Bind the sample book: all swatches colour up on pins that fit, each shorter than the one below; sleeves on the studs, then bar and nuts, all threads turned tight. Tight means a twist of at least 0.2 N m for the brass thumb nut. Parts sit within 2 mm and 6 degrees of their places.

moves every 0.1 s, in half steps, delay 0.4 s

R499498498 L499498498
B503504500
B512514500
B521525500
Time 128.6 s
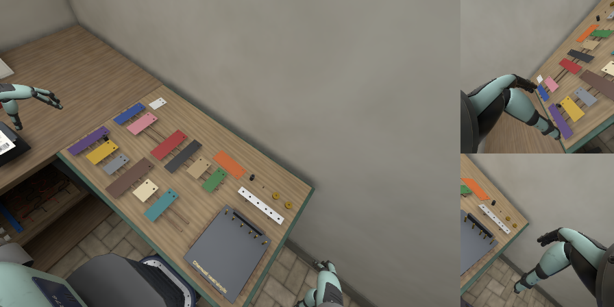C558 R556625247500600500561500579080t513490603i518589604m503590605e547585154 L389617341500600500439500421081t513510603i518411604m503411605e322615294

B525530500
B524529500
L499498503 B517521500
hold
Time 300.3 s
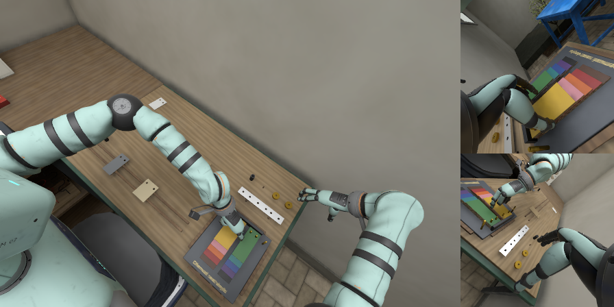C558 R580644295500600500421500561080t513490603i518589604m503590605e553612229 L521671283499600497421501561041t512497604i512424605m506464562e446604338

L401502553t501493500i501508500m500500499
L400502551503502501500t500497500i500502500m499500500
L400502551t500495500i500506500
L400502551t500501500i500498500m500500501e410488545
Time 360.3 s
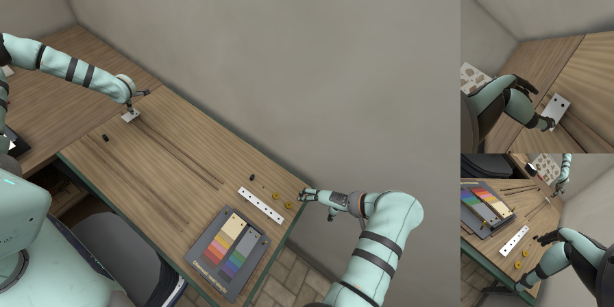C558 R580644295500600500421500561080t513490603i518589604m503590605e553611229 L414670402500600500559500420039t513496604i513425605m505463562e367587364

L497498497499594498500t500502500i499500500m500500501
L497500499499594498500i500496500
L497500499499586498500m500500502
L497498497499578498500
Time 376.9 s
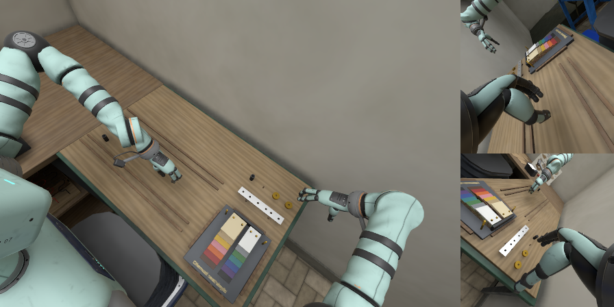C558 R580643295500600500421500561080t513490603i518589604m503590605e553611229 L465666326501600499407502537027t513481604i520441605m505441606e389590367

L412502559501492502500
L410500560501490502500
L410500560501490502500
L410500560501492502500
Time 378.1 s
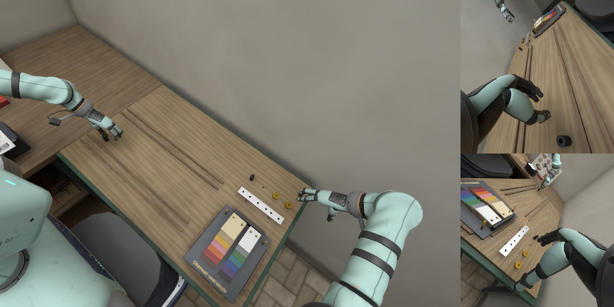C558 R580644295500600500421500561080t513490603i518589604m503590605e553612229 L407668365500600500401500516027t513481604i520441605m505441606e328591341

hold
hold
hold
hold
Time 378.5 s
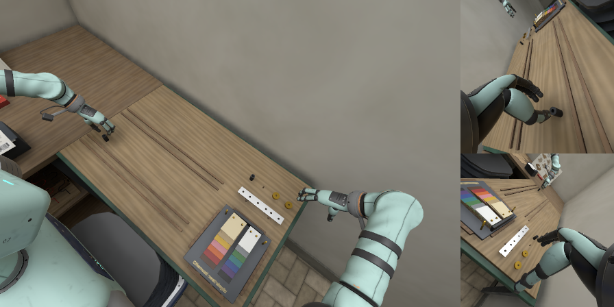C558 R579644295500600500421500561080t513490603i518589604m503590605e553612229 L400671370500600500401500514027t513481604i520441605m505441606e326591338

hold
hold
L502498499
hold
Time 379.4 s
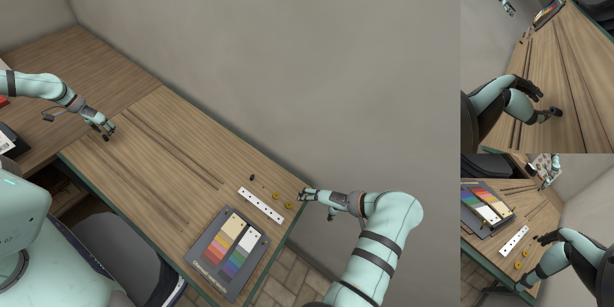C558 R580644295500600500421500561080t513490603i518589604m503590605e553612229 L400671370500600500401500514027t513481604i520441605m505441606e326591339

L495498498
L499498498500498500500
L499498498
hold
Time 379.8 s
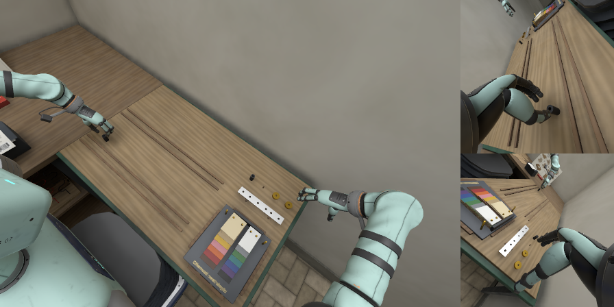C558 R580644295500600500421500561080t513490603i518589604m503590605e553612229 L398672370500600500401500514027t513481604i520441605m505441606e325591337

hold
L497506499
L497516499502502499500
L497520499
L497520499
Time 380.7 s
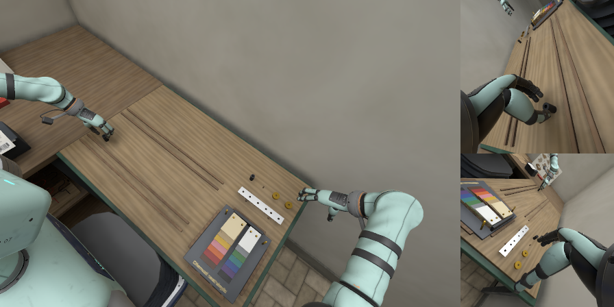C558 R580644295500600500421500561080t513490603i518589604m503590605e553612229 L398675370500600500401500514027t513481604i520441605m505441606e326592338

L499498498t500496500i500504500m500505500
Lt500497500i500504500m500504500
Lt500497500i500504500m500504500
Lt500497500i500504500m500505500
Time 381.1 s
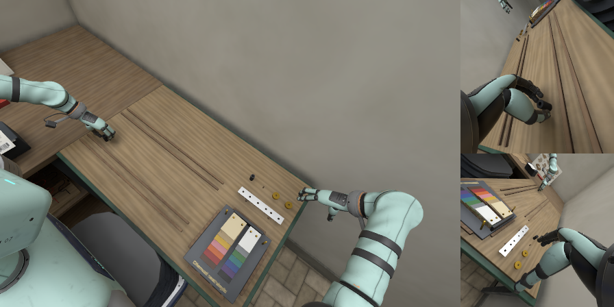C558 R580644295500600500421500561080t513490603i518589604m503590605e553612229 L398679370500600500401500513024t513479604i520442605m505444605e327592340

Lt499497500i500505500m500504500
Lt499496500i500505500m500505500
Lt500501500i500505500m501500500
Lt501496499i500501499m500501499
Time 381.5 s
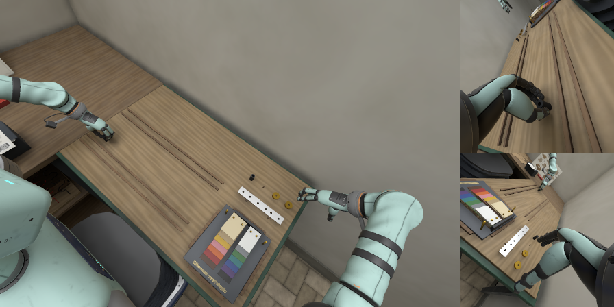C558 R580644295500600500421500561080t513490603i518589604m503590605e553612229 L398679370500600501401500514015t513476604i520447605m505449605e327592340

Lt501490497i499503498m500504498
Lt502484495i499504498m499506497
Lt501487496
Li499506498m499506497e506496504
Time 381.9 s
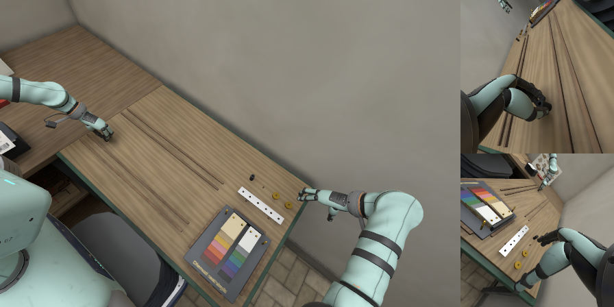C558 R580644295500600500421500561080t513490603i518589604m503590605e553612229 L398679370500600501401500514010t513475605i520451606m505453606e327592340

Li498507498
Lm500507497
Lt501488496e503502503
Li499507497e503500501
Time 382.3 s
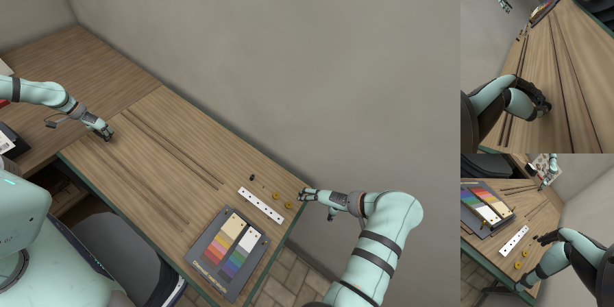C558 R580644295500600500421500561080t513490603i518589604m503590605e553612229 L398679370500600501401500514008t513472604i520451605m505453605e327592340

Le505500502
L499496498e505498502
L499490498t501487496e504494499
L499480498e508484499
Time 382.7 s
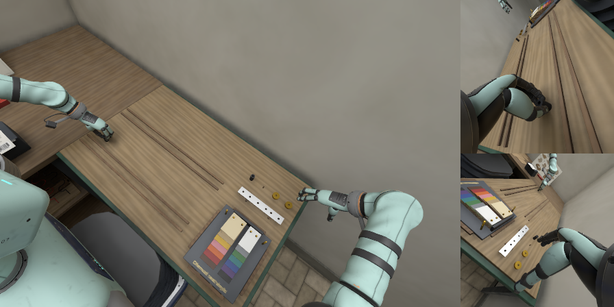C558 R580644295500600500421500561080t513490603i518589604m503590605e553611229 L398679370500600501401500514008t513472604i520451606m505453605e328592341

L499468498e506474493
L506454493499498498500
L525448481499494498500
L546450471500488500500
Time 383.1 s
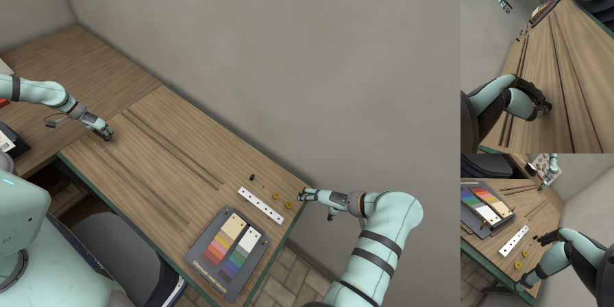C558 R580644295500600500421500561080t513490603i518589604m503590605e553611229 L398678370500600501401500514007t514472604i520451605m506453605e328591341

L569468457499482503500
L588482445498480501500
L595488440499478498500
L595488440499476498500
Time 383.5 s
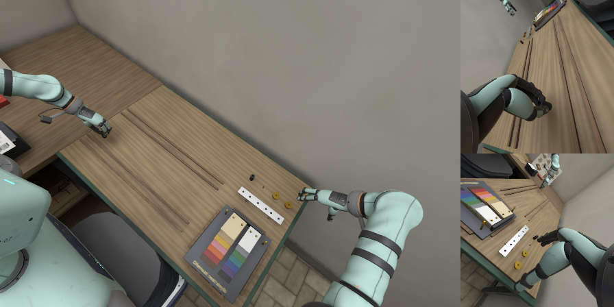C558 R580644295500600500421500561080t513490603i518589604m503590605e553612229 L400670368501600500401501511007t514472604i520451605m506453605e328585338

L595488442501474497500
L592488445501476497500e564654573
L573488456501482497500e573714546
L552490468501486497500e591756502
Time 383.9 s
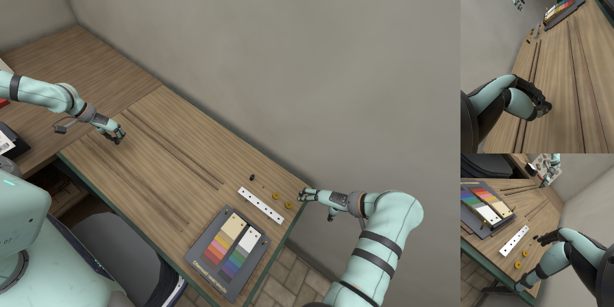C558 R580644295500600500421500561080t513490603i518589604m503590605e553612229 L418665357499600500400499497007t514472604i520451605m506453605e331590343

L540494475500488500500e627758457
L537496474500488500500e644698440
L554494463503486501500e634598469
L577490450503482501500e627514516
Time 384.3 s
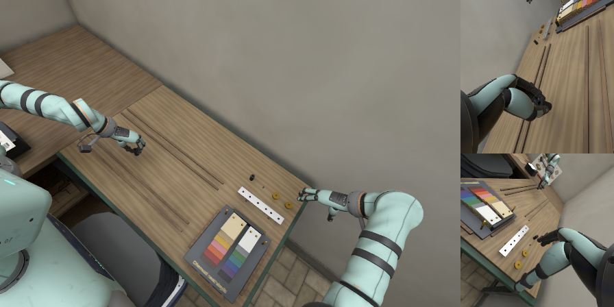C558 R580644295500600500421500561080t513490603i518589604m503590605e553612229 L437663346500600500402500481007t514472604i520451605m506453605e342624357

L591488442501478502500e627474533
L593490441501476502500e630462527
L593488441500476500500e629456515
L592488439500478500500
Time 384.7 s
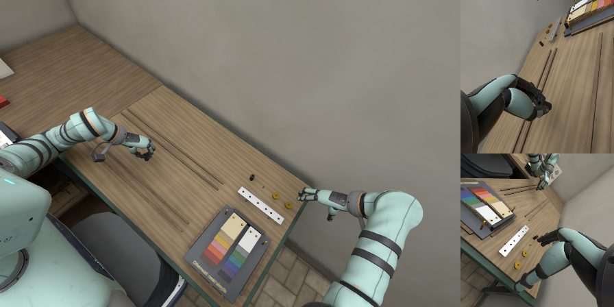C558 R580644295500600500421500561080t513490603i518589604m503590605e553611229 L448662340501600500405501470007t514472604i520451605m506453605e369664349

L592486439500478500500e621428501
L592488439497478499500e614414495
L590488440497478499500t500487496e609420477
L589488443499476498500e603440456
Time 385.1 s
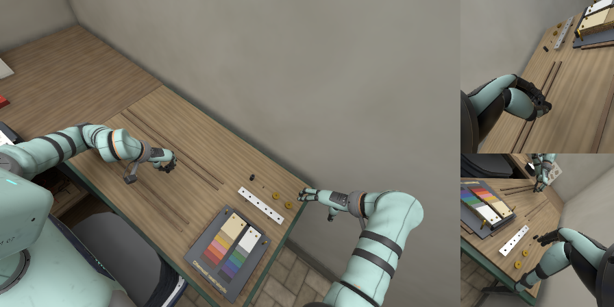C558 R580644295500600500421500561080t513490603i518589604m503590605e553612229 L468660328500600501412500453007t514472604i520451605m506453605e398656355

L591488442500476500500e598440443
L590488440498478501500e590422440
L583490445497480499500e577418439
L572492454499482498500e561438437
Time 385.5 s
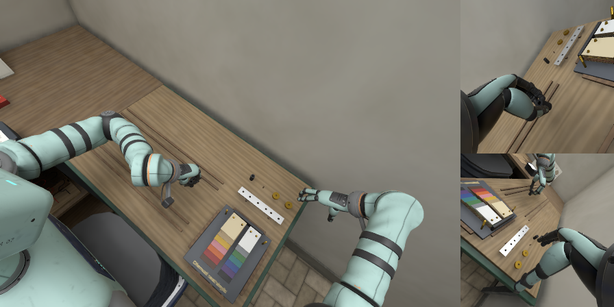C558 R580644295500600500421500561080t513490603i518589604m503590605e553612229 L490658316500600501421500439007t514472604i520451605m506453605e424639353

L552500468499486498500e541474447
L526514483497492499500
L506518493
L499508498499500498500
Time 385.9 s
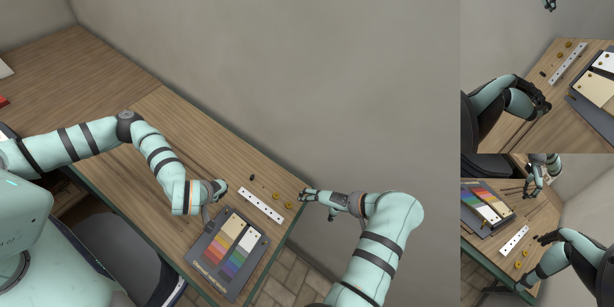C558 R580644295500600500421500561080t513490603i518589604m503590605e553611229 L510656303499600501433500426007t514472604i520451605m506453605e444622340

hold
hold
hold
hold
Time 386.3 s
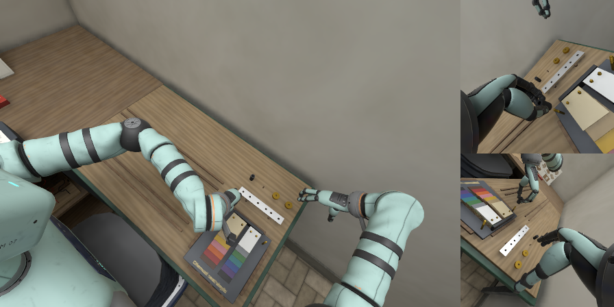C558 R580644295500600500421500561080t513490603i518589604m503590605e553612229 L518658299499600501438500421007t514472604i520451605m506453605e450619332

hold
hold
hold
L496496500
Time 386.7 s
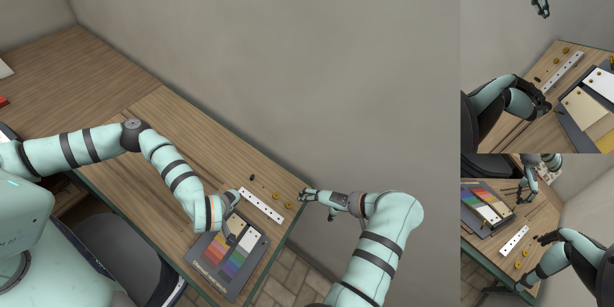C558 R580644295500600500421500561080t513490603i518589604m503590605e553612229 L518658298500600501438501421007t514472604i520451605m506453605e450619332

L494496500
hold
hold
L496498500
L496508500503500503500
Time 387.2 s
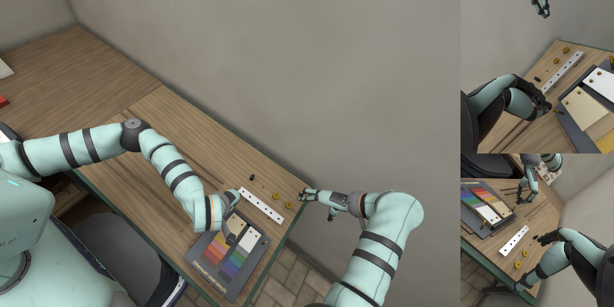C558 R580644295500600500421500561080t513490603i518589604m503590605e553612229 L518658299500600501438501421007t514472604i520451605m506453605e450619332

L494518500508500503500
L494520500508500503500
L496516501
L496512501
L496510500t499486495i499506498
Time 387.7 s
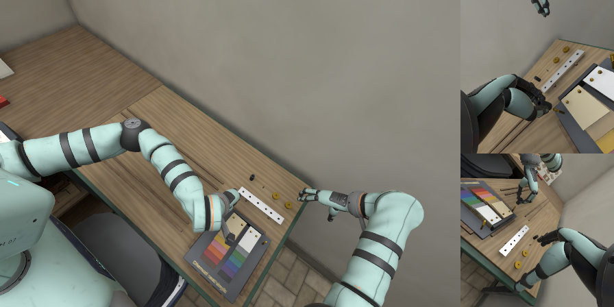C558 R580644295500600500421500561080t513490603i518589604m503590605e553612229 L518660299499600502438501421007t514472604i520451605m506453605e450620332

hold
L497500499
hold
hold
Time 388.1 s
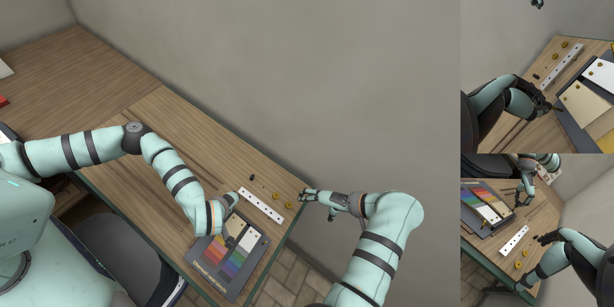C558 R580644295500600500421500561080t513490603i518589604m503590605e553612229 L517664299497600505438502421007t514472604i520451605m506453605e450621331

hold
L496506500503500501500
L496516500
L497522499503500501500
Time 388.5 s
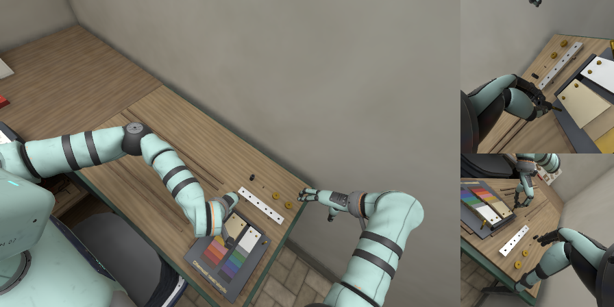C558 R580644295500600500421500561080t513490603i518589604m503590605e553612229 L517665299497600505438502421007t513472604i521451605m506453605e450622331

L497524499
L496522500503500503500t501487495
L496522500e503500492
L496522500503500501500e503496492
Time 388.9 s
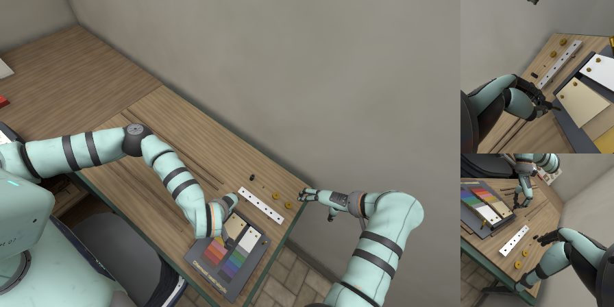C558 R580644295500600500421500561080t513490603i518589604m503590605e553612229 L517667299497600506438503421007t513472604i521451605m506453605e450623331

L496518500t501490497i498505498m499506497e504496494
Lt500497499i499502499m500502499e505492496
R496496500 L496500501t500501500i500499500m500499500
Lt499501500m500498500e504486499
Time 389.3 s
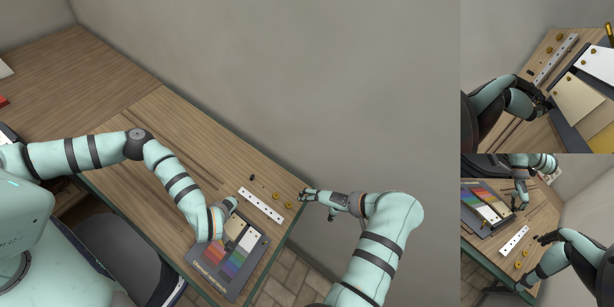C558 R580644295500600500421500561080t513490603i518589604m503590605e553611229 L517673299495600508438503421007t513472604i521451605m506453605e451625329

Lt499501500i500498500m500498500
Lt499502500i500498500m500497500
Lt499506500i500494500m500493500
Lt500507500i500493500m500491500
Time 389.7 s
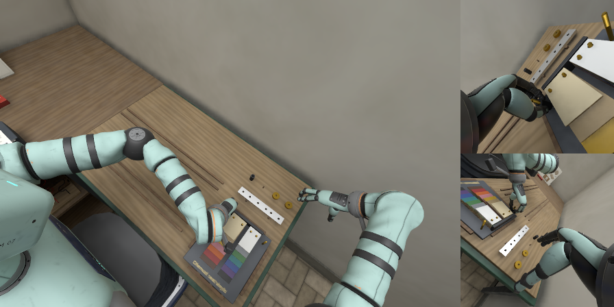C558 R580644295500600500421500561080t513490603i518589604m503590605e553611229 L517676299495599509438504421009t514473604i520450605m506453605e451623328

Lt500505500
Lt500501500i499497500
L497494499
L497484499
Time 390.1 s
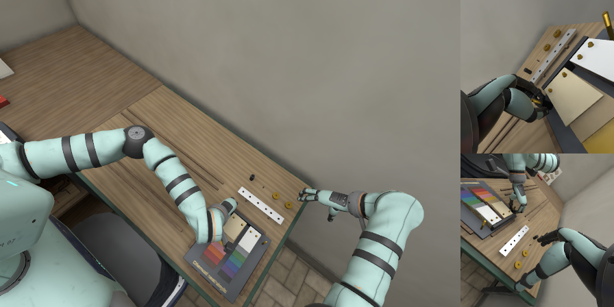C558 R580644295500600500421500561080t513490603i518589604m503590605e553611229 L517676299495599509438504421015t513475604i521447605m505449605e451622329

L496472500
L496462500
L497458499
L497454499
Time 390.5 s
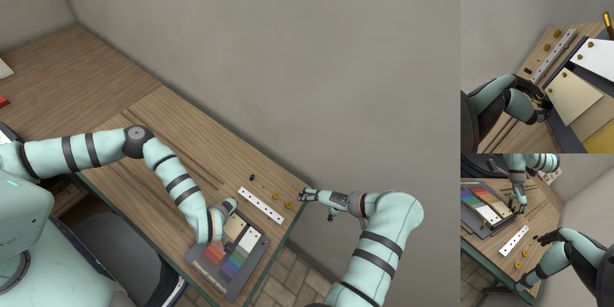C558 R580644295500600500421500561080t513490603i518589604m503590605e553611229 L517676299495599509438504421025t513480604i520442605m505442605e451621329

L496452500
L497458499
L498466501501498502500
L496478501
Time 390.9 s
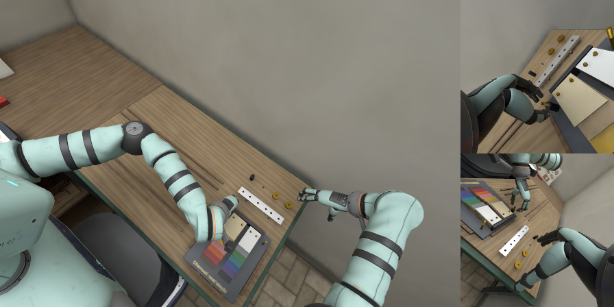C558 R580644295500600500421500561080t513490603i518589604m503590605e553611229 L517669299495599509438504421025t513479604i520442605m505442605e452617329

L496490500500500500500
L497496499
hold
B500499500
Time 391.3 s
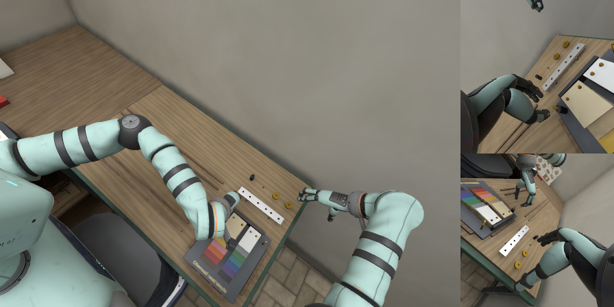C558 R580644295500600500421500561080t513490603i518589604m503590605e553611229 L517660299494599509439504421025t513479604i520442605m505442605e452611329

B496491500
B490479500
B487471500
B488472500
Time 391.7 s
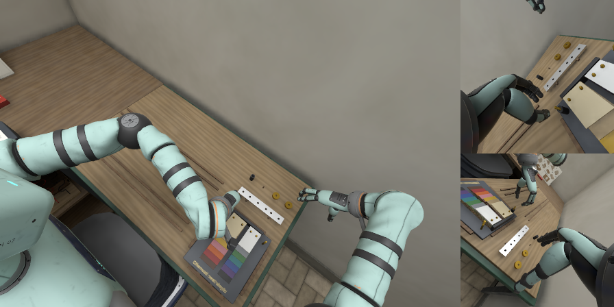C558 R580644295500600500421500561080t513490603i518589604m503590605e553611229 L517660299494599509439503421025t513479604i520442605m505442605e452611329

B492483500
hold
hold
hold
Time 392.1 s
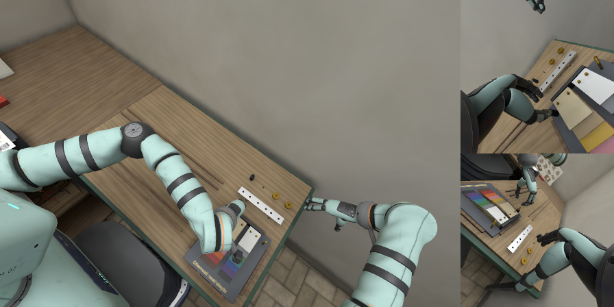C558 R584643286500600500421500561080t513490603i518589604m503590605e557611221 L522659290494599509439504421025t513479604i520442605m505442605e456610322

hold
hold
hold
hold
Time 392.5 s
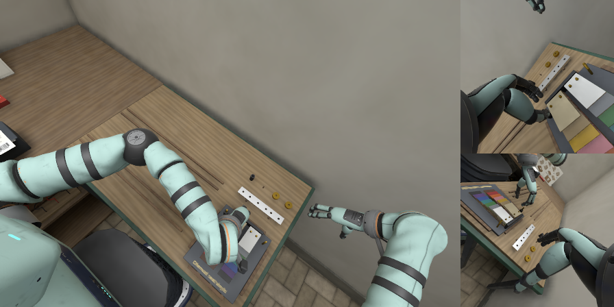C558 R585643285500600500421500561080t513490603i518589604m503590605e559611218 L523660289494599509439503421025t513479604i520442605m505442605e458611319

hold
hold
hold
hold
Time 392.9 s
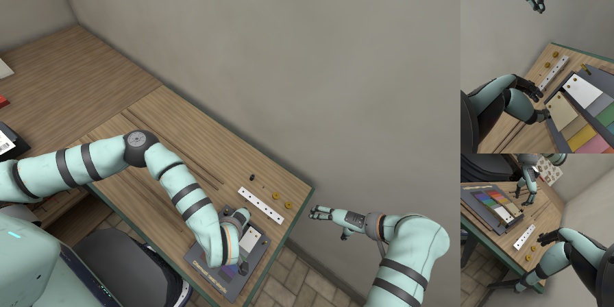C558 R587644282500600501421500561080t513490603i518589604m503590605e559611217 L524660286494599510439504421025t513479604i520442605m505442605e458611317

Ri501500500
Ri502500500m501500500
Rm502500500
hold
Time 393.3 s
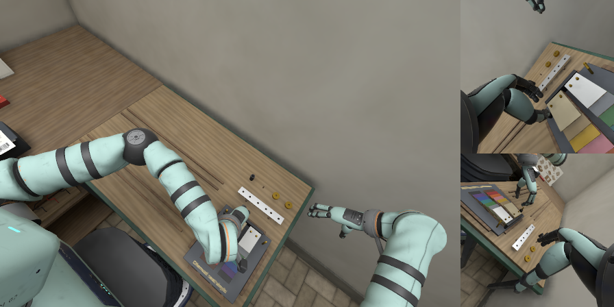C558 R586644284500600500421500561080t513490603i518589604m503590605e559611218 L523660288494599509439503421025t513479604i520442605m505442605e458611318

hold
hold
hold
Rt500501500i500497501m500499500 L491496504500502500500
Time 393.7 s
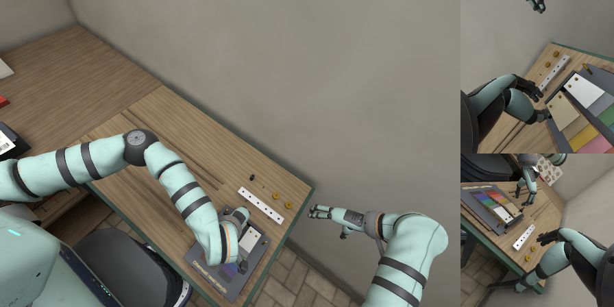C558 R586644283500600500421500561080t513490603i519589604m505590605e559611218 L523660287494599509439504421025t513479604i520442605m505442605e458611318

Rt500506501i500491501m500493500 L484494509500504500500
R496496500t500511501i500486501m500488500 L477492513499506498500
Rt500515501i500488500m500488500 L471492518499506498500
R491498504500504500500t500513500i500489500m500488500 L457490528498510501500
R486502512500508500500t500512500i500489500m500488500 L440486539498516501500
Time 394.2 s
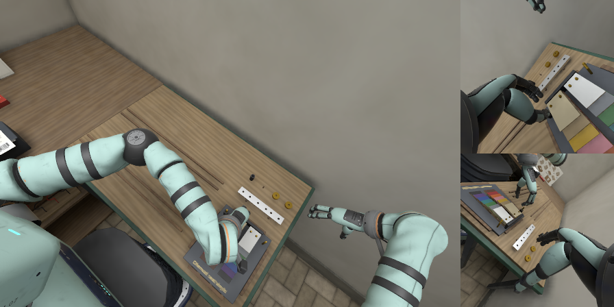C558 R586644283500600500421500561080t513490603i520589604m505590605e559611218 L523660288494599509438504422025t513479604i520442605m505442605e458611318

R479506522500512500500t500512500i500488500m500488500 L426482551497522499500e430512582
R470512532500518500500t500513500i500489500m500488500 L416482560496524500500e414522586
R457518548500528500500t500504500i500499500m500498500 L411482562496524500500e402522583
R447526560500536500500t501517497i500492499m500492498 L413482561498524501500e394522573
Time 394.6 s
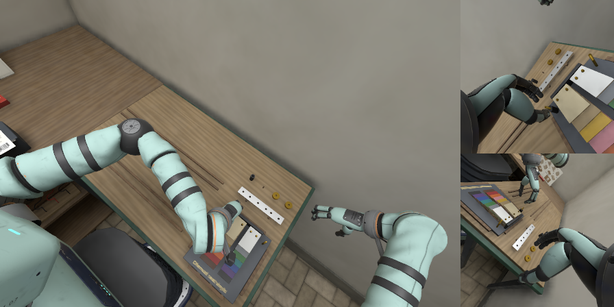C558 R586644284500600500422500562059t513504605i520574605m505577605e559612217 L517658292495599509434504425025t513479604i520442605m505442605e453610327

R439528568502540499500t500501500i500497500m500496500 L413480561498526501500e385524562
R435530574502544499500t500506499i500495499m500496499 L413480561496526501500e373526553
R434532576502546499500t501518494i499489497m500489497 L413482563496524501500e366524541
R434532576502544499500t500501500i500499500m500499500 L413482563498524501500e360518526
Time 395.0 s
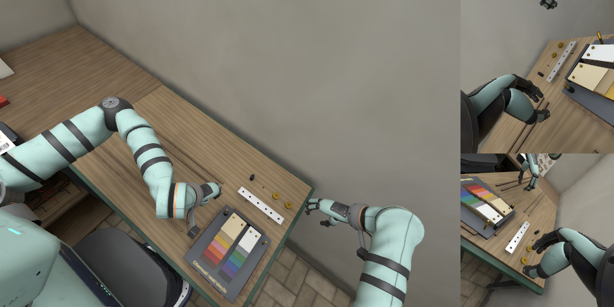C558 R579647291500600499432500573033t513516605i520562606m505564605e559614216 L500655304499600507422503438025t513479604i520442605m505442605e434613345

R434532576502544499500t500495501i501503501m500501501 L413482563496524501500e356512513
R436532576502546499500t499488503i501507502 L413482563496526501500e352504497
R436532576502544499500 L413482561496526501500e355494483
R436530571502542499500 L416480560498524501500e368484471
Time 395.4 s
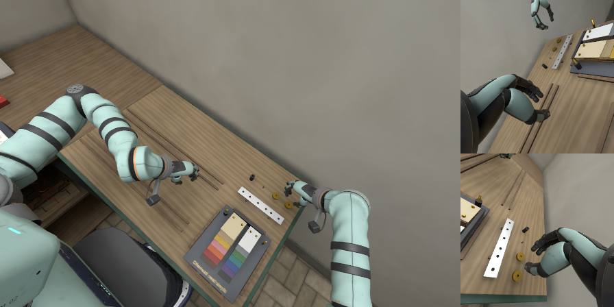C558 R566655307500600499459501591020t513525603i519556604m505558604e559618218 L481651318500600504411502454025t513479604i520442605m505442605e406618357

R445528561502538499500 L428484551498520501500
R459524547502530499500 L443486540498516501500
R476526527502518499500 L464488528498512501500
R491524510 L478492515499508503500
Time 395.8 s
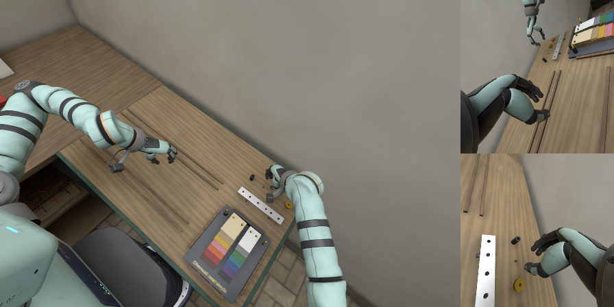C558 R553663324500600499491501600025t513521604i520559606m505559605e557619228 L462648331501600502404501472025t513479604i520442605m505442605e374618357

R498514501502502499500 L486494508499504503500
R499504498 L490494506
L493496503500502500500
hold
